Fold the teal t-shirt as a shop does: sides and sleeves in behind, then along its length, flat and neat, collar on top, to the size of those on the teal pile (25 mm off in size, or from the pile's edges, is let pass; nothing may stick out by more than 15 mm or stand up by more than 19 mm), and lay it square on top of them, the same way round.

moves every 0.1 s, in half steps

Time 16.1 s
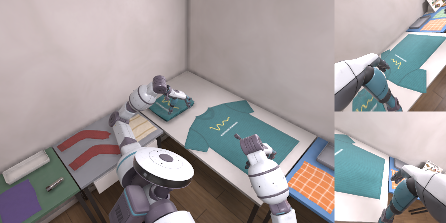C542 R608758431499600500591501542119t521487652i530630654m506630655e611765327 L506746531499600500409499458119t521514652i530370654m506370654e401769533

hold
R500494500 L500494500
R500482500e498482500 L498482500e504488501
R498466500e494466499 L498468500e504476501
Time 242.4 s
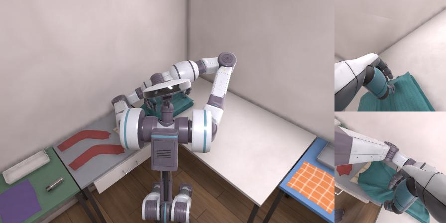C542 R460754547514598484434521572040t522527653i530588655m506588654e582685566 L524797636502600502426503433020t522460651i530420653m506419654e398768579

L475446500497500503500t499514502i500491501m500492500
L460438503497500503500t500510501m500494500
L448434502495500505500m500497500
L437436503495500505500
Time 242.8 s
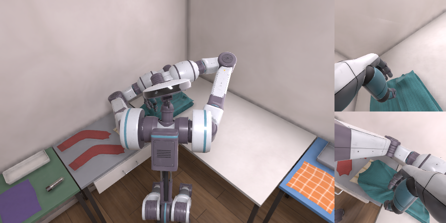C542 R460754547514598484434521572040t522527653i530588655m506588654e582685566 L515784637499600500426500433040t521472653i530412654m506412654e393761580

L432442500495502505500
L430446499495500505500
L433452496495500505500e459462492
L434458494495500505500
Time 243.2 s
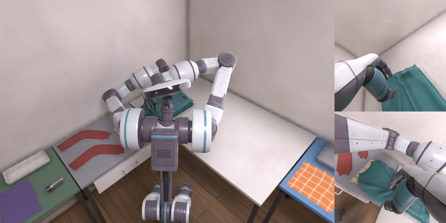C542 R460754547514598484434521572040t522527653i530588655m506588654e582686566 L500773636496600497426495433040t521472653i530412654m506412654e384754578

L433460489495500505500
L431462487495500505500
L430464485
L426466484497500503500
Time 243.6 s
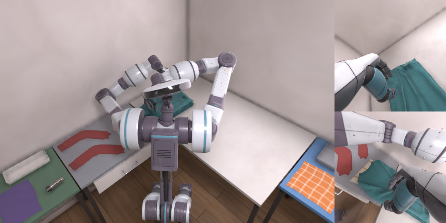C542 R460754547514598484434521572040t522527653i530588655m506588654e582686566 L485766633494600495426492433040t521472653i530412654m506412654e374749574

L422468481495500505500
L421468478495500505500e444474468
L422470474
L422474473495500503500
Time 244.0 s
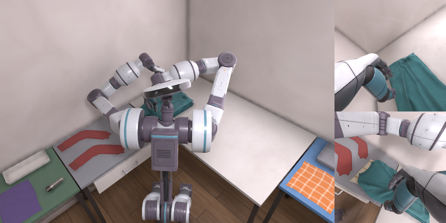C542 R460754547514598484434521572040t522527653i530588655m506588654e582685566 L469759628492599493426489434040t521472653i530412654m506412654e362745567

L423476471495500503500
L423478471495500505500
L425482469
L428484466497500503500
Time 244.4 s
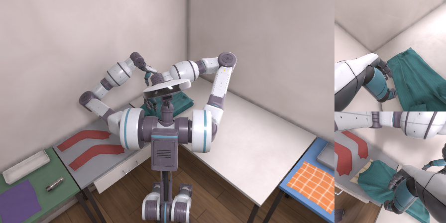C542 R460754547514598484434521572040t522527653i530588655m506588654e582686566 L453755622489599491426486434040t521472653i530412654m506412654e351742558

L431486462495500503500
L431486462495500505500e452480451
L431488462
L432488460497500503500
